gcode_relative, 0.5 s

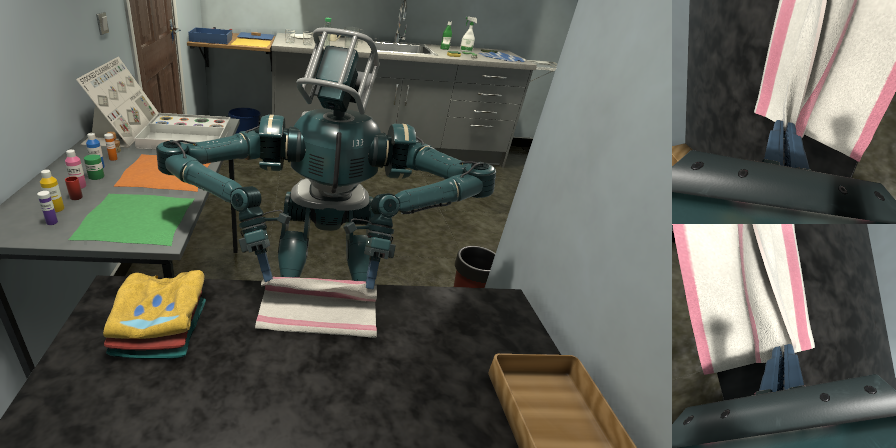R 527 -175 818, 51 32 -80, 84 1 54, 4. L 536 90 818, 53 -14 -83, -84 0 -54, 4. Base. Camera 1429 -74 1540, -85 6 -52, 2 100 8

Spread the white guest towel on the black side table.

T1 G91 G1 X-19.8 Y0.7 Z-25.0 A0.2 B-2.7 C-0.4 S0.0
T2 G91 G1 X-19.9 Y1.0 Z-24.9 A0.1 B-2.8 C-0.1 S0.0
